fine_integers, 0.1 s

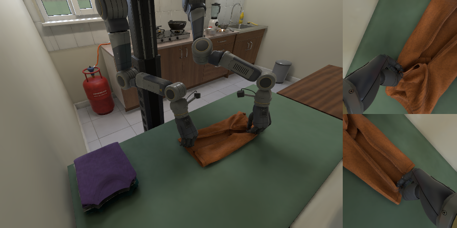R 463 -108 821, -21 0 -98, 98 0 -21, 0, tips 11 53 118, 22 54 124, 3 61 126, -12 52 122, -28 55 109. L 578 181 832, -36 19 -91, -81 43 41, 0, tips 17 -51 120, 23 -61 126, 4 -56 124, -13 -53 122, -28 -55 110. Base. Camera 838 -433 1354, -66 43 -61, 56 83 -2
46340,-10820,82140,-21129,-21039,2230,0,1070,5334,11831,2211,5441,12436,340,6115,12591,-1234,5245,12185,-2760,5486,10948,57752,18086,83226,14810,-24702,-5223,0,1694,-5064,11987,2305,-6102,12607,383,-5553,12354,-1254,-5304,12202,-2766,-5487,10955,0,0,0

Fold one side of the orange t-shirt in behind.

46346,-10821,82137,-21133,-21039,2233,0,1570,4334,12131,2111,5441,12337,440,5715,12391,-1234,5945,12185,-2760,6086,10948,57751,18083,83227,14805,-24702,-5224,0,1594,-4364,12187,2105,-5402,12407,383,-5753,12454,-1254,-5904,12202,-2766,-6087,10955,-8,3,0
